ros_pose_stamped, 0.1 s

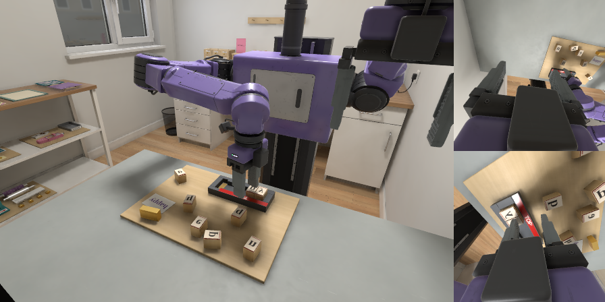R 414 22 71, 0 0 -100, 97 -23 0, 48. L 553 252 328, 0 0 -100, 0 -100 0, 94. Camera 889 216 436, -79 -41 -46, -47 88 1
right_pose: {position: {x: 0.4135, y: 0.0222, z: 0.0707}, orientation: {x: -0.784, y: -0.620, z: 0.001, w: 0.001}}
right_gripper: {position: 0.0479}
left_pose: {position: {x: 0.5531, y: 0.2522, z: 0.3278}, orientation: {x: -1.000, y: 0.000, z: 0.000, w: 0.000}}
left_gripper: {position: 0.0940}

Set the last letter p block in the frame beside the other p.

right_pose: {position: {x: 0.4820, y: 0.0181, z: 0.0716}, orientation: {x: -0.896, y: -0.444, z: 0.000, w: 0.001}}
left_pose: {position: {x: 0.5539, y: 0.2522, z: 0.3276}, orientation: {x: -1.000, y: 0.000, z: 0.000, w: 0.000}}
